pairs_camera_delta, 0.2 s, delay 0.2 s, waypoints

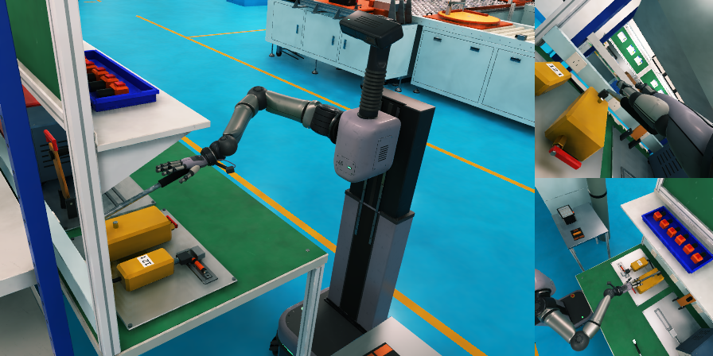R -282 22 1524, -49 85 17, -70 -27 -66, 41, tips 58 74 73, 29 122 78, 5 132 82, -19 124 79. Camera 956, 7 -87 -49

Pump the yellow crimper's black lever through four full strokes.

position x=-13 y=-37 z=-35 rotation rx=-0.4 ry=-0.4 rz=+0.5 grip=-1 thumb thumb_x=+0 thumb_y=+0 thumb_z=+0 index index_x=+0 index_y=+0 index_z=+0 middle middle_x=+0 middle_y=+0 middle_z=+0 ring ring_x=+0 ring_y=+0 ring_z=+0
